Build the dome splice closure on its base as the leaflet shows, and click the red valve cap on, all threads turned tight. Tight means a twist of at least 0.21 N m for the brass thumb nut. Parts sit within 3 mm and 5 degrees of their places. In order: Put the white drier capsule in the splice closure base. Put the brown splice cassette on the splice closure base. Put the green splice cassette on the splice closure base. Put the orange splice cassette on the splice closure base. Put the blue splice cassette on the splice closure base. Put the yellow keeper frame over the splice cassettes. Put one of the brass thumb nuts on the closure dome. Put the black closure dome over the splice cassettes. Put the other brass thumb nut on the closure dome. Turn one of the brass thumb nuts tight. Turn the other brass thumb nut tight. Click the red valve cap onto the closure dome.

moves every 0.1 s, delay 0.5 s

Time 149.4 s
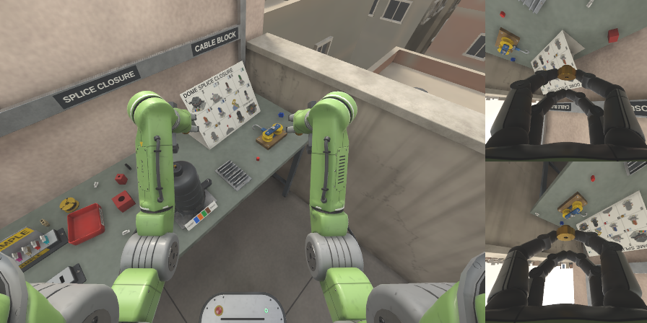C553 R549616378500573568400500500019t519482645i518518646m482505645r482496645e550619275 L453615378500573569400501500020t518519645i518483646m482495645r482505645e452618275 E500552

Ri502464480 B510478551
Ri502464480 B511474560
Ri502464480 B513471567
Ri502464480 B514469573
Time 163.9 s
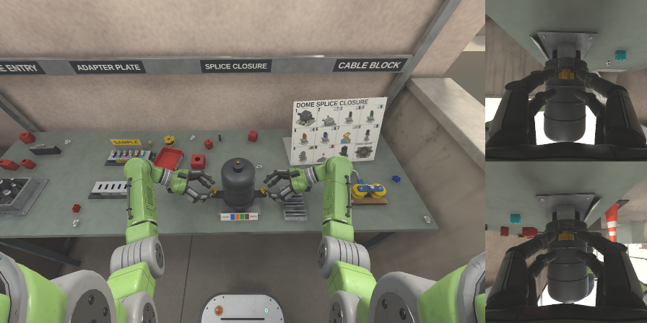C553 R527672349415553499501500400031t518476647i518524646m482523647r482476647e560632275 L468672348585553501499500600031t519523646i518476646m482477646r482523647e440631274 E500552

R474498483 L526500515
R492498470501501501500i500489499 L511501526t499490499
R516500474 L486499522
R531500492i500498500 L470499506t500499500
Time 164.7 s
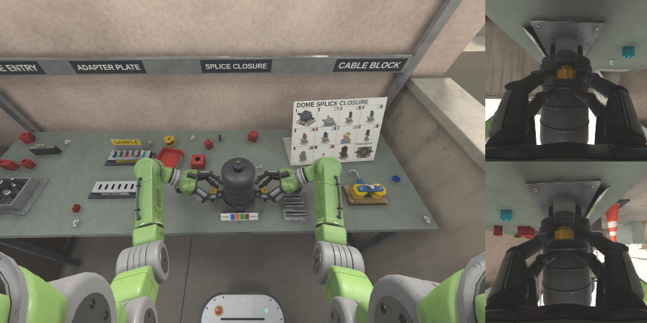C553 R519672346415553499501500400034t518475648i518525647m482523647r482476647e557634271 L476672350585553501499500600033t519524647i518475647m482477646r482523647e443632275 E500552

R474498483 L526500514i500499501
R491498470i500490499 L511501527t498489498i500499500
R516500475 L485499522t499494499
R531501492i500498500 L470499505t500499500
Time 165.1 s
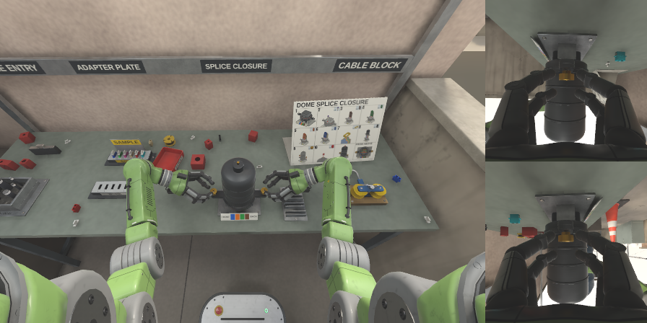C553 R526672350415552499501500400029t518477646i518523646m482523647r482476647e560631277 L468672346585553501498500600030t519523647i518477646m482477646r482523647e441631272 E500552

R526501513t500512498 L475499484i500511498
R508500528t500512498i500501500 L493498470i500510498
R485498523t500503500 L517499475t500501500i500503499
R470499505t500499500 L531499492
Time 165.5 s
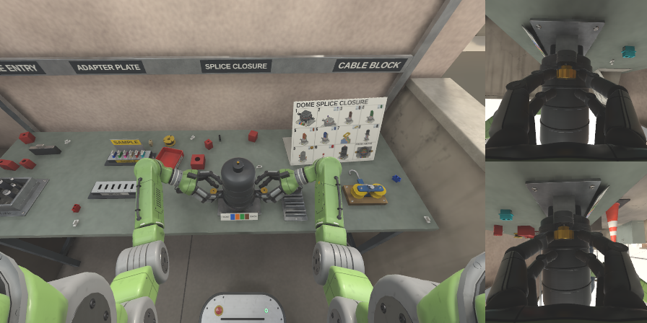C553 R518672346415553499501500400035t518474647i518525647m482523647r482476647e557634271 L476672350585553501499500600032t519524647i518475647m482477646r482523647e443632275 E500552

R474499483i500496500 L526500514i500499500
R491498470i500489499 L510502527t499490498
R516499475i500494499 L485499522t499494499
R531500492i500498500 L470499505t500499500
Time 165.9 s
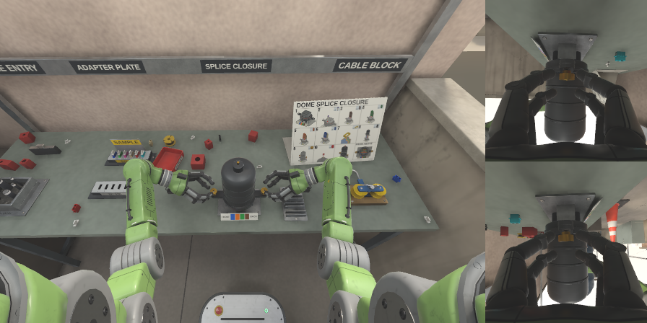C553 R527672350415552499501500400030t518477646i518523647m482523647r482476647e560631277 L468672346585553501498500600030t519523647i518477647m482477646r482523647e441631272 E500552

R525501513t500513498 L475499484i500511498
R508500528t500513498i500501500 L493498470i500510498
R485499523t500503500 L517499475i500503500
R470499505t500499500 L531499493i500500501
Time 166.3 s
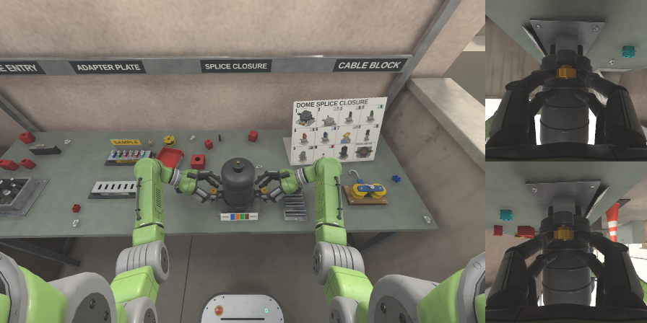C553 R518672346415553499501500400035t518474647i518525647m482523647r482476647e557634271 L476672350585553501499500600033t519524647i518475647m482477646r482523647e443631275 E500552

R474499483 L526500514i500499501
R491499470i500490499 L510502526t499490498i500499500
R516499475 L485499522t499494499
R531500492i500498500 L470499506t500499500
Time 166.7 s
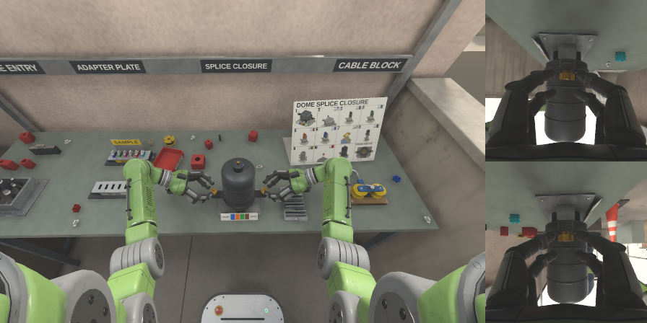C553 R527672350415552499501500400029t518478647i518523647m482523647r482476647e560631277 L468672345585553501498500600030t518523647i518477646m482476646r482523647e441631272 E500552

R526501513t501512498 L475499485i500510498
R508500528t501513498i500501500 L493498470i500510498
R485498523t500503499 L517499474i500503499
R470499505t500499500 L531499492
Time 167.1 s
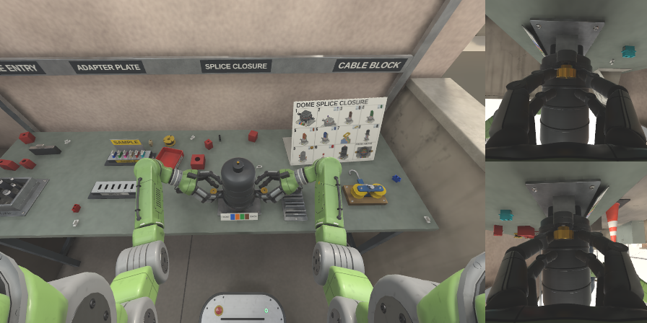C553 R518672346415553499501500400035t518474647i518525647m482523647r482476647e557634271 L476672350585553501499500600032t519524647i518476647m482476646r482523647e443631275 E500552

R474499484i500496500 L526500514i500499500
R491499470i500490499 L511502527t499490498
R516499475 L485499522t499494499
R531500491i500498500 L469499507t500499500
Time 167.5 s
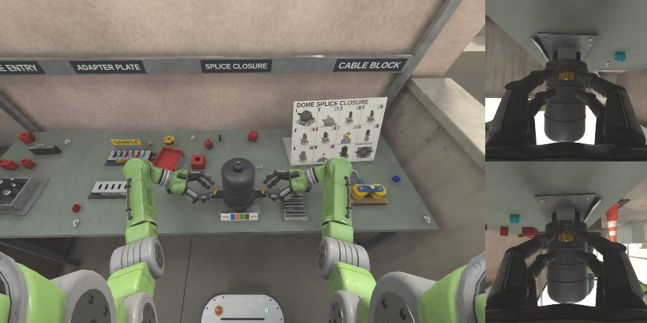C553 R527672350415552499501500400030t519477647i518523647m482523647r482476647e560632277 L468672346585553501498500600031t519523647i518476647m482476646r482523647e441631272 E500552

R525502505t500513498 L474499493i500511498
R510501513t500513498i500501500 L490499485i500511498
R502499511t500503499 L500500486500500500500t500501500i500503500
R501499503t500499500
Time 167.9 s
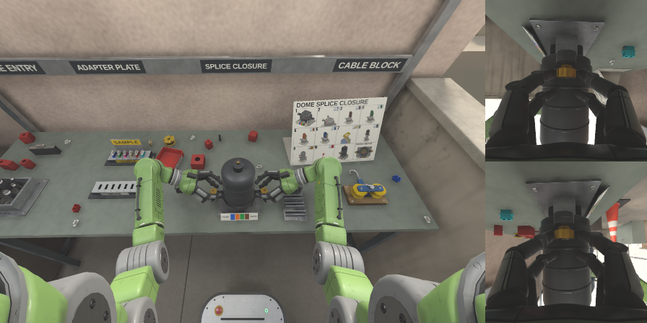C553 R518672346415553499501500400035t519474647i518525647m482523647r482476647e557634271 L476672350585553501499500600033t519524647i518475647m482476646r482523647e443631275 E500552

Li500499500
Li500499500
R500500501 L499500498
R500500509 L499500490
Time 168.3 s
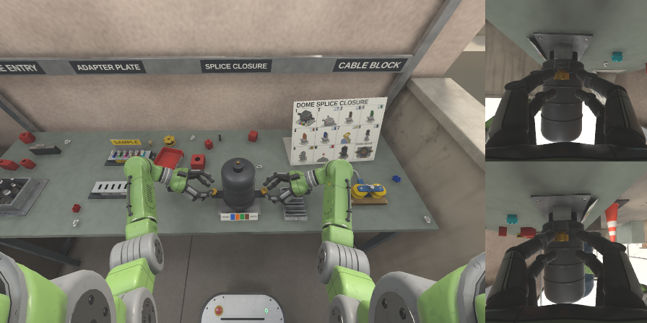C553 R527673347415552499501500400029t519478647i518523647m482523647r482476647e560633274 L467672349585553501498500600030t519523647i518477646m482476646r482523647e440630275 E500552

R498500517 L503500483
R483499513 L518500487
R470499501 L531500498
R473499483i500494500 L526500515
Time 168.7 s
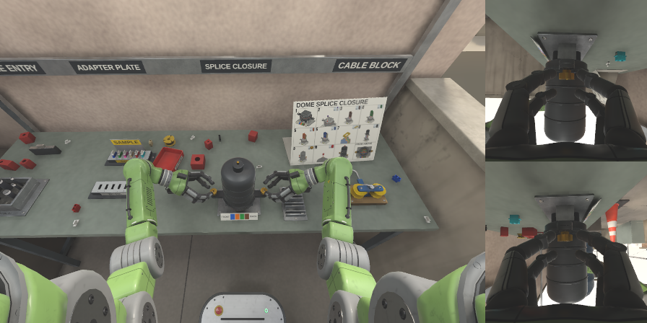C553 R527673348415552499501500400031t519477647i518524647m482523647r482476647e560632275 L467672348585553501499500600030t519524647i518477646m482476646r482523647e440631275 E500552

R490498470i500486499 L510502526t499489499
R515499475 L484499522
R530500492i500498500 L470499506t500499500
R525501513t500509498 L475499485i500510498
